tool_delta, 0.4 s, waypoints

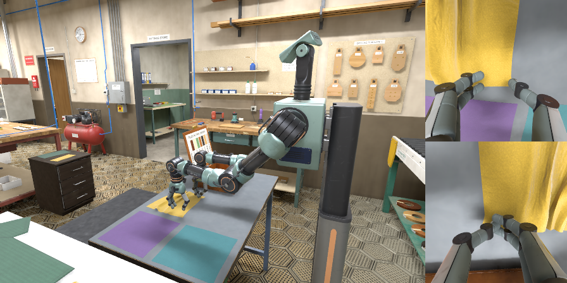R -78 642 1274, -5 100 -5, -90 -2 43, 0, tips 0 -1 143, 12 1 145, -12 2 145. L -177 615 1093, 1 100 8, 90 2 -43, 41, tips 0 30 145, 12 -29 147, -12 -29 147. Base. Camera 1458, 0 24 97, 100 0 0

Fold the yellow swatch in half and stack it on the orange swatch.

R501501484501500500500t500504496i500496496m500497497 L500500500500500500499t500500500i500500500m500500500 B500500500
